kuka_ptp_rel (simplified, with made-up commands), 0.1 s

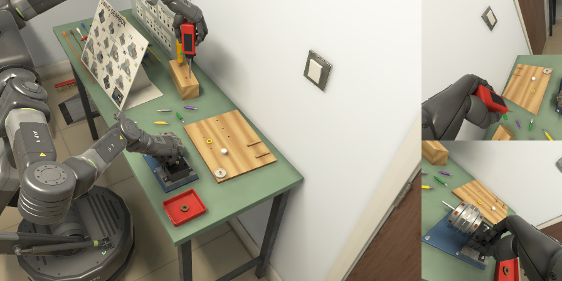R joints 53 98 -75 139 31 -48 71, 342 -363 90, 9 -2 -100, 99 -5 9, 3, tips 15 36 124, 24 54 125, 6 54 125, -10 43 56, -22 41 51. L joints 112 -3 -84 60 87 -70 29, 543 -153 351, 0 0 -100, -79 62 0, 36, tips 15 -20 125, 21 -70 125, 4 -71 125, -13 -68 121, -27 -67 109. Torso joints 286. Base. Camera 47 -1082 992, 37 58 -72, 86 -51 3

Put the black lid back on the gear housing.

R: PTP_REL {A1 0.01, A2 -0.16, A3 0.07, A4 -0.14, A5 0.10, A6 -0.06, A7 -0.09}
R: GRIP(0.0)
L: GRIP(20.6)
